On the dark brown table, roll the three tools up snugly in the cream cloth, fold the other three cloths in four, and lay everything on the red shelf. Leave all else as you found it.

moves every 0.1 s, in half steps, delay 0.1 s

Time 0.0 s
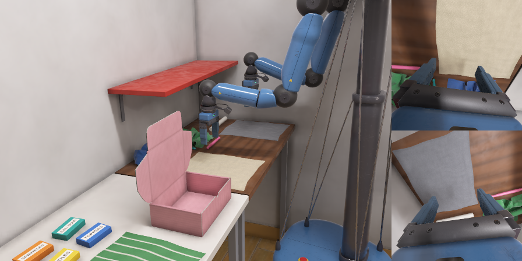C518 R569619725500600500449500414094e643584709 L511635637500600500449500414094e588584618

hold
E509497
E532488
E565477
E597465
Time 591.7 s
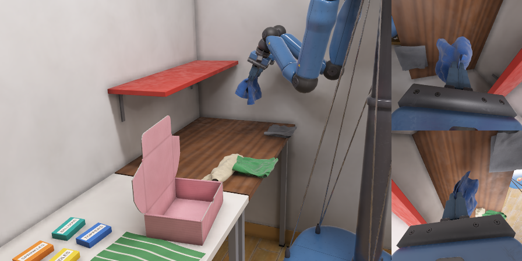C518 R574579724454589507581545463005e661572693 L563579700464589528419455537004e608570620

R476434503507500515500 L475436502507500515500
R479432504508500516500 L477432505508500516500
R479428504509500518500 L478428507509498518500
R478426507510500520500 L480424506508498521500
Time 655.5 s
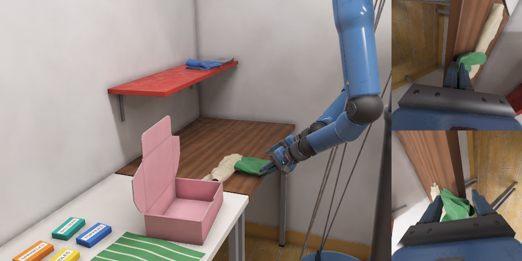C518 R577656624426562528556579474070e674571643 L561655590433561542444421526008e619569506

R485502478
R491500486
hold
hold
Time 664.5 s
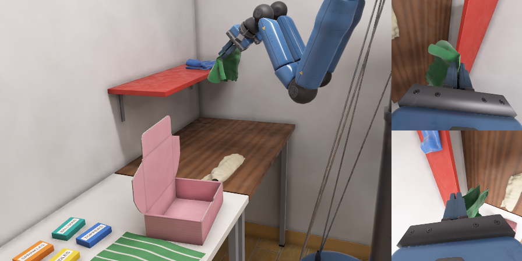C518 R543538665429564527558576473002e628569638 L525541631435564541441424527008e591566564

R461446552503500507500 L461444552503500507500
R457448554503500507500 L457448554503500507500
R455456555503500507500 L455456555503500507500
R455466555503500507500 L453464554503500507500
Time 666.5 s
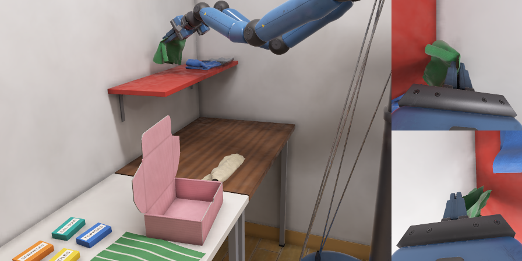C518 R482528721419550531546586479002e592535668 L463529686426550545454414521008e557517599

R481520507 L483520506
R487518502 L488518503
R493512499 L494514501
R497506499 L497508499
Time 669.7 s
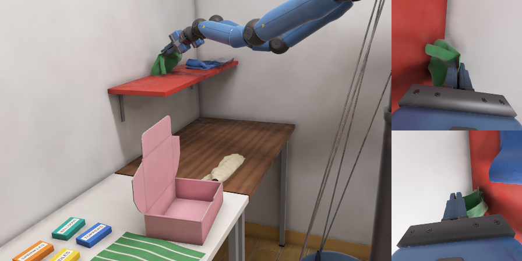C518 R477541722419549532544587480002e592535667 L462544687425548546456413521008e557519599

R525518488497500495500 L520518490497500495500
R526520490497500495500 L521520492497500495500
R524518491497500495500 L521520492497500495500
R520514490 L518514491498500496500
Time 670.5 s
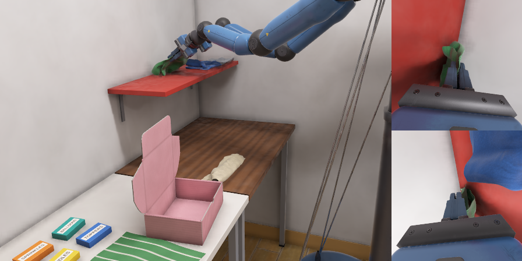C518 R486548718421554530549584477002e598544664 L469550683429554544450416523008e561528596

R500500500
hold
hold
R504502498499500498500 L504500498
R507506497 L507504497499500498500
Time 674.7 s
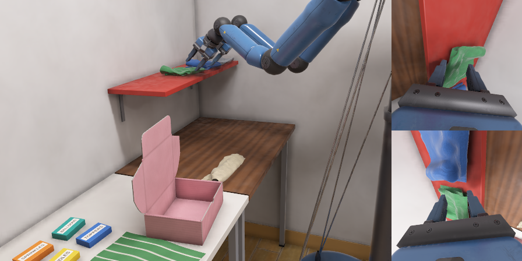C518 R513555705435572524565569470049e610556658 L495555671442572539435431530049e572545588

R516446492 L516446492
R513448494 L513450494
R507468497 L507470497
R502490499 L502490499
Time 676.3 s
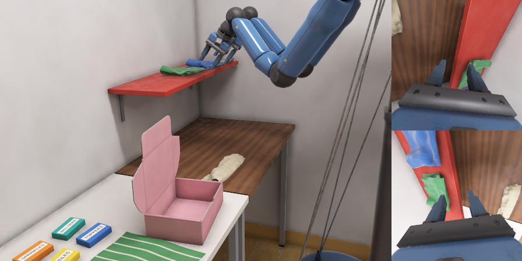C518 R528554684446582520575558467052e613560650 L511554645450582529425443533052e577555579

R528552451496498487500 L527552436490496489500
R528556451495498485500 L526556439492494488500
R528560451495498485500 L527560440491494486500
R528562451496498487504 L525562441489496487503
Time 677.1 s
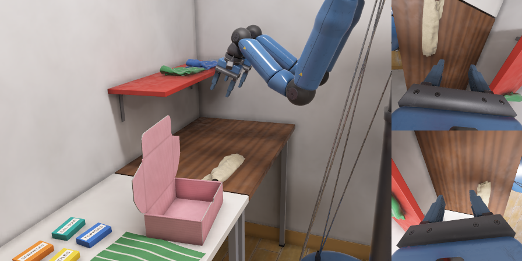C518 R541581662465593513587537466060e628568638 L523581616466593514413464534059e589568557

R525560455496498487500 L524560444492496488500
R526562457496498487500 L525560446492496488500
R526562457495500485500 L526562448489498487500
R527564458495498485504 L524564449489498487504
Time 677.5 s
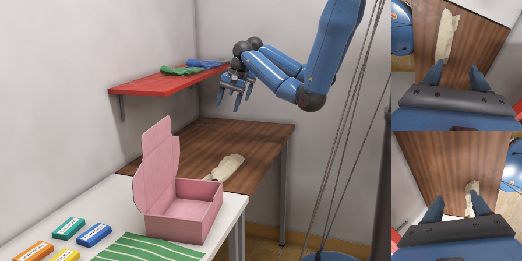C518 R546593653474596510590528466064e632570636 L528593606474596508410473534063e594571551

R526564461494498487500 L525566450492498488500
R526566461494500487500 L524566453494498487500
R524568462496500487500 L524568457493498486500
R525568464495498485500 L525568459491498486503
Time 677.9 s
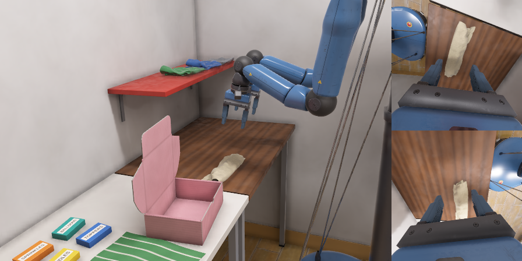C518 R551608644485599506592517466068e637571634 L534608595483599502407484534067e600572543

R521562470494498487500 L523562465494498487500
R517554474495500489503 L517554472496500491500
R514538482497500493500 L512538479497500493500
R508522489498500496500 L507522488
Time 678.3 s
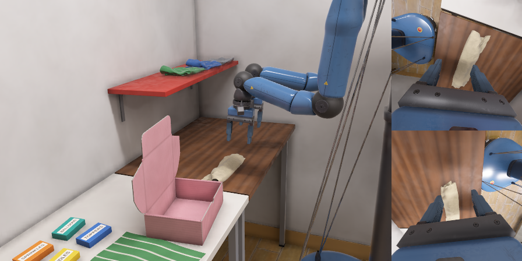C518 R556622637494600502594506466068e639572632 L538622587493600497406494534070e605573539

R505510496 L505510496499500498500
hold
R500500500
hold
hold
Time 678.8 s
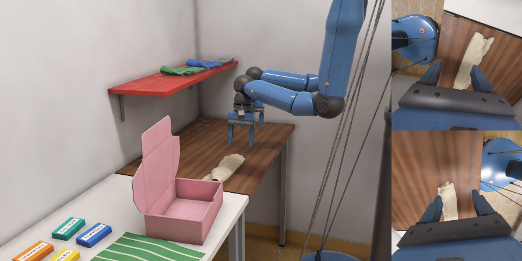C518 R556624637495600502594506466071e639572632 L539624587494600497406495534070e605573539

hold
B502504498
B508514493
B516528486
B523539481
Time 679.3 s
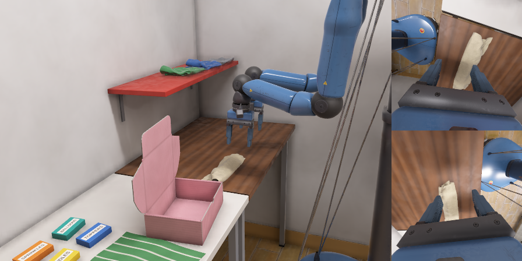C518 R555623636494600501593506464071e637572631 L537623587493600497407495535070e602573537

B526544479
B524541481
B518532485
B510518490
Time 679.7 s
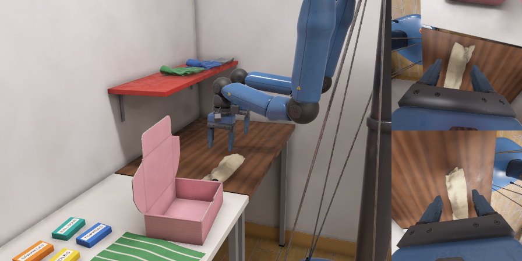C518 R538624629495600503591505459071e623572620 L517624580494600498409495541070e583573529

hold
hold
hold
hold
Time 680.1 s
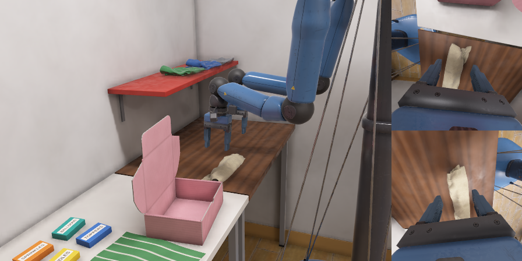C518 R539623630495600502590506458071e620572617 L517623581493600497409495542070e578573527

hold
hold
hold
hold
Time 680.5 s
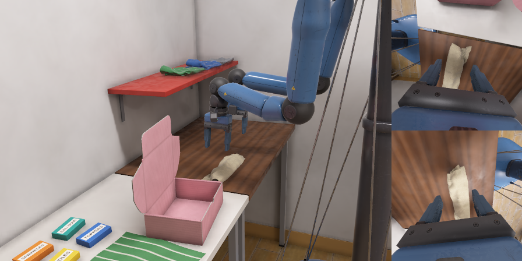C518 R537624629495600502591505458071e620572618 L516624581494600498409495542070e578573527

hold
hold
R501506502 L501506502
R497516499499500498507 L497518499
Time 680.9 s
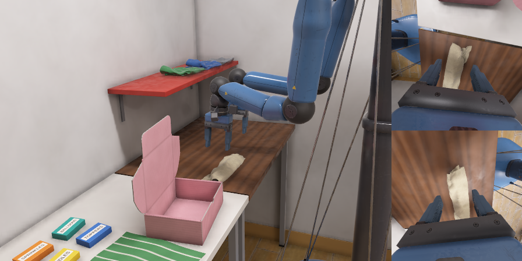C518 R539624630495600502590506458071e620572618 L517624581493600497409495542070e578573527

R496530500 L496530500499500498500
R498542504499500498513 L498542504498500497503
R501550506498500497500 L500550507498500497500
R502552508498500497519 L500552507498500497504
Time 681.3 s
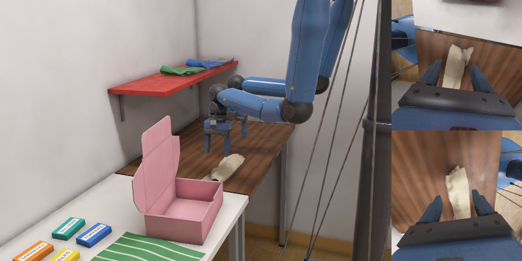C518 R538631630497600501591503458079e619572618 L516632582495600496409497542070e577573528

R501550506498500497500 L500550504
R499548503 L501548502499500498500
R498546501499500498500 L500544500
R500542500 L500542500
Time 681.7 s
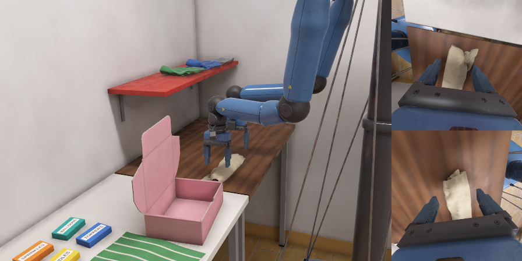C518 R538644631500600500591500458090e616571619 L516644583497600495409499542074e575573530

R500538500 L500538500
R500536500 L500534500500500500500
R502530499 L500530500
R502526499 L500526500
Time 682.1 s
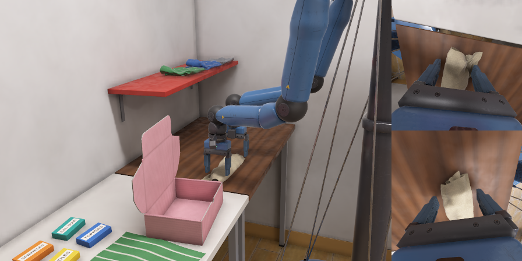C518 R538652631500600500591500458090e614570619 L516652582497600495409500542074e573572532

R500522500 L500522500
R500518500 L500518500
R500512500 L500514500
R500508500 L500510500
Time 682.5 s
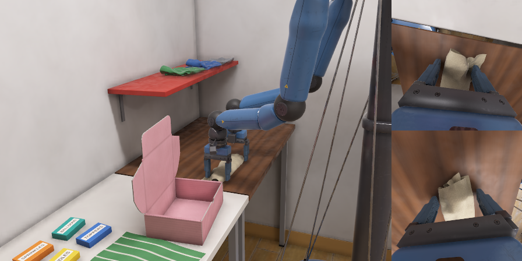C518 R538656631500600500591500458090e613570619 L516656583497600495409500542074e572572532

R500506500
L500502500
hold
R500500500
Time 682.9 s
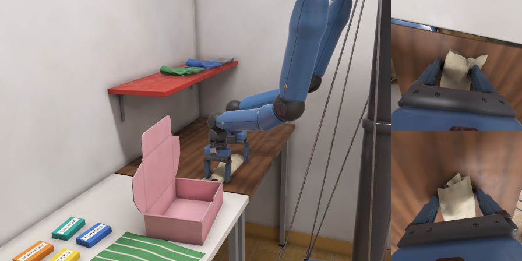C518 R538657631499600500591500458090e612570619 L516657583497600495409499542074e572572533

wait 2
R501500497500500500491 L501500497500500500493
R501500497500500500481 L501500497500500500486
R501500497
R502500499500500500471 L500500500500500500480
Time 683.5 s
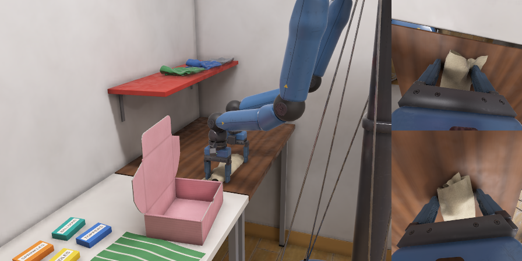C518 R538657631499600500591500458075e612570619 L516657582497600495409499542060e572572533

R503500498 L502500499
R503500498500500500490 L502500499500500500492
R503500498 L503500498
hold
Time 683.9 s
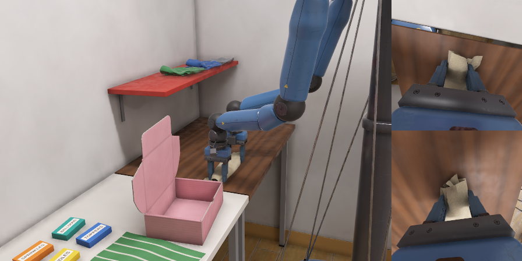C518 R539658630499600500591500458051e612570619 L516658582497600495409499542045e572572533

R502500499
R502500499500500500490 L500500500500500500494
hold
R502498499
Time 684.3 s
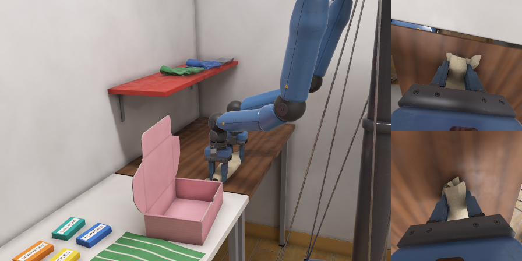C518 R539658630499600500591500458041e613570619 L516658582497600495409499542039e573572532

L502498499
hold
hold
R500500500500498500494 L500500500500500500496
hold
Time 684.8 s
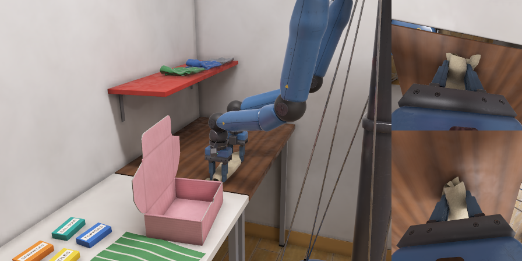C518 R539658630499600500591500458041e613570619 L517657582497600495409499542039e573572532

R502500499
hold
hold
hold
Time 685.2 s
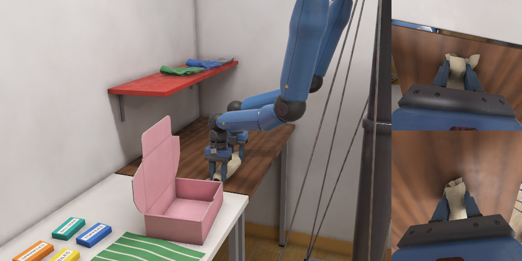C518 R539658630499600500591500459036e613570619 L517657582497600495409499542036e573572532

R501500502500500500490 L502500499500500500490
R501500502500500500490 L502500499500500500490
R500500500500500500490 L500500500500500500490
R502500499500500500490 L500500500500500500490
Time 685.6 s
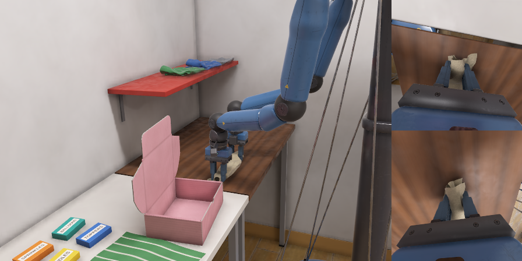C518 R539658630499600500591500458029e613570619 L517657582497600495409499542030e573572532

R500500500500500500490 L500500500499500498490
R500500500
L500500500500498500500
hold
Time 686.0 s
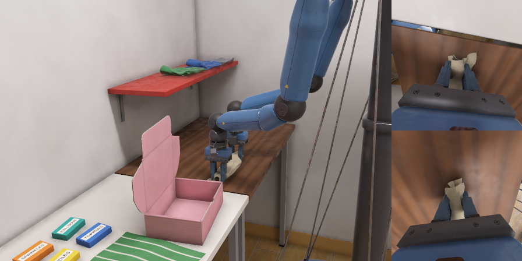C518 R539658630500600500591500458029e613570619 L517657582497600495409500542029e573572532

hold
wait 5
R500498500
R500496500 L500496500
R500492500 L500492500
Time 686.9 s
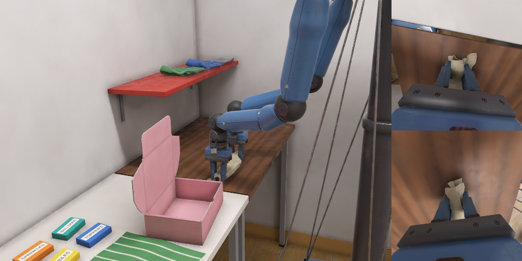C518 R539657630500600500591500458029e613570619 L517657582497600495409499542029e573572532

R500488500500502500500 L500488500
R500482500 L500482500500500500500
R500478500 L500478500
R500476500 L502476499499500498500
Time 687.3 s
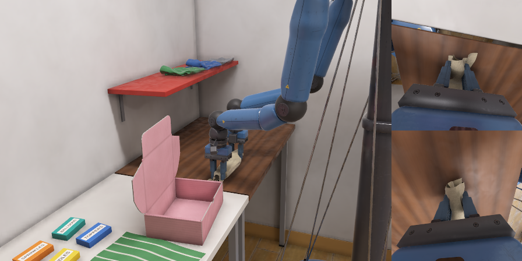C518 R539654630500600500591500458029e615570619 L516654582497600495409499542029e574573531

R502474499 L502474499
R500470500 L502470499
R500466500 L500466500
R500462500 L500464500
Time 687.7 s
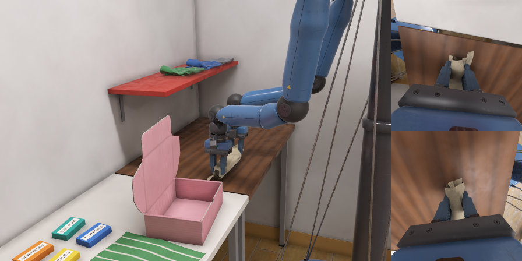C518 R539649630500600499591500458029e616571619 L517649582497600495410500543029e575573530

R500460500 L500462500
R500460500 L500460500500500500500
R500460500 L500458500
R500458500502500503500 L500458500501500502500
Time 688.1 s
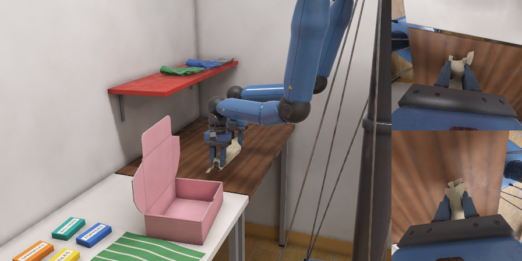C518 R539640630500600500591500458029e618571618 L517639582497600495410499543029e576573529

R498460501 L500460500
R498462501502500503500 L500464500501500502500
R498466501 L500468500501500502500
R498478501501502502500 L500476500501500502500
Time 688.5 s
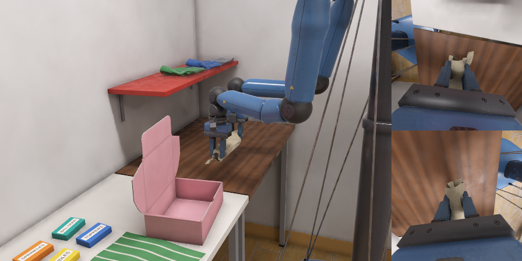C518 R539632630498600501591502458029e619572618 L516632582495600496410497543029e577573528

R498486501 L500486500
L500494500
hold
hold
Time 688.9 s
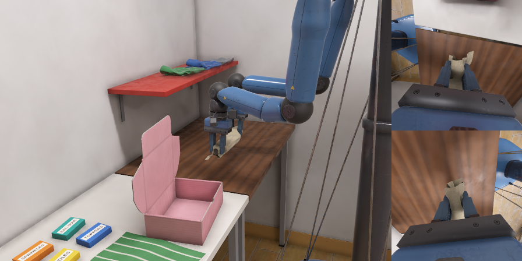C518 R539629630497600501590503458029e619572618 L516628582494600497410496543029e577573528

hold
hold
R500492500502502503500 L500492500500500500500
R498482501 L498482501501500502500
R497466502501500506500 L497468502501500506500
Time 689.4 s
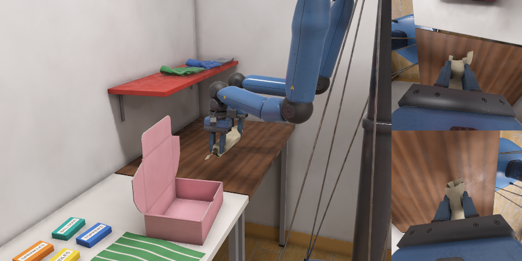C518 R539627630496600502590504457029e620572618 L516627582494600497410496543029e577573528

R492452502503500510500 L495454503502500508500
R492442502504502511500 L492442502505500509500
R490436503505502513500 L492436502506500510500
R489434504507500512500 L490434503504500511500
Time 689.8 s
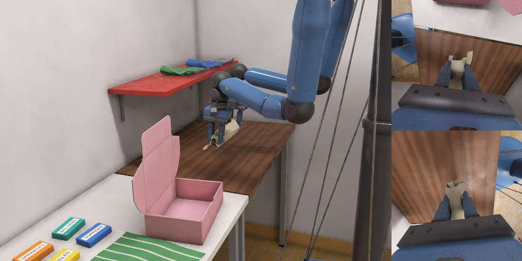C518 R537615631488599505590513457029e622572617 L514615583486599501410487543029e578573527

R487432505507500512500 L489434504504500511500
R487432505506502515500 L485434506505500513500
R487434505506502515500 L483434507506500515500
R487434505507502517500 L483432507508502514500
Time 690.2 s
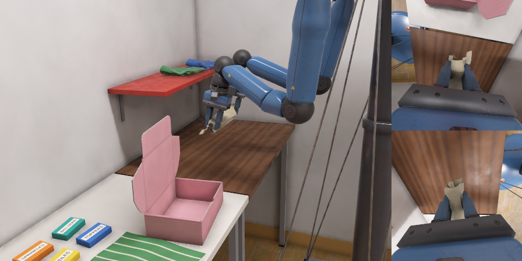C518 R534602632479597510588523458029e621572617 L512602584477597505412477542029e578573528

R486432508508504518500 L483432507508502514500
R485434506507504517500 L482434508507502517500
R483434507509504515500 L478434510507502517500
R482434508510504517500 L477434512507502517500
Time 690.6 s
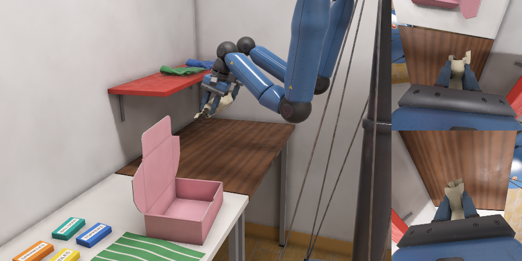C518 R531587634468593516583536458029e620572617 L507587586465593511417464542029e576573529

R482434508508504518500 L477436512507504517500
R479434508508504518500 L474436511509504515500
R477434509510506517500 L472434512509506515500
R477436509509506515500 L469434514509506515500
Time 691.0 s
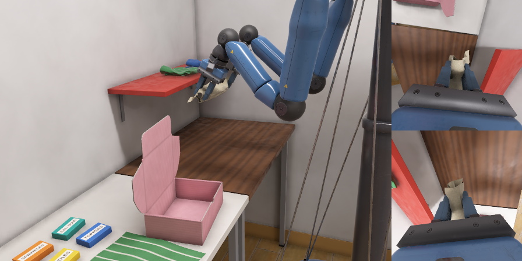C518 R527572636456587523577549459029e616571617 L502572589454587519423451541029e573572533

R476438510507506517500 L465438516509506515500
R473442509508508518500 L463442515509506515500
R471446510509508515500 L461448516508506514500
R468450512506508510500 L457452518506506510500
